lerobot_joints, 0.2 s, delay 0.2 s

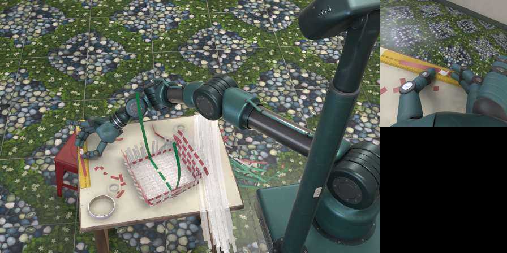R joints -37 89 40 -48 13 42, 536 691 24, -14 80 -59, 94 29 18, 33, tips 0 -27 144, 35 101 131, 12 24 146, -12 24 146, -35 103 129. Camera -636 563 1339, 67 -14 -73, -18 -98 2
{"j1.pos": -37.1, "j2.pos": 89.3, "j3.pos": 40.0, "j4.pos": -47.6, "j5.pos": 12.6, "j6.pos": 42.2, "grip.pos": 27, "thumb_x.pos": 0.0, "thumb_y.pos": -27.4, "thumb_z.pos": 144.3, "index_x.pos": 34.5, "index_y.pos": 101.0, "index_z.pos": 130.6, "middle_x.pos": 11.5, "middle_y.pos": 24.3, "middle_z.pos": 146.4, "ring_x.pos": -11.5, "ring_y.pos": 24.2, "ring_z.pos": 146.3, "little_x.pos": -34.5, "little_y.pos": 102.7, "little_z.pos": 128.9}

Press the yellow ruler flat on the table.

{"j1.pos": -37.2, "j2.pos": 89.1, "j3.pos": 40.5, "j4.pos": -47.0, "j5.pos": 12.0, "j6.pos": 42.8, "grip.pos": 32, "thumb_x.pos": 0.0, "thumb_y.pos": -32.1, "thumb_z.pos": 145.3, "index_x.pos": 34.5, "index_y.pos": 102.9, "index_z.pos": 128.9, "middle_x.pos": 11.5, "middle_y.pos": 26.1, "middle_z.pos": 146.3, "ring_x.pos": -11.5, "ring_y.pos": 26.0, "ring_z.pos": 146.3, "little_x.pos": -34.5, "little_y.pos": 103.1, "little_z.pos": 129.4}
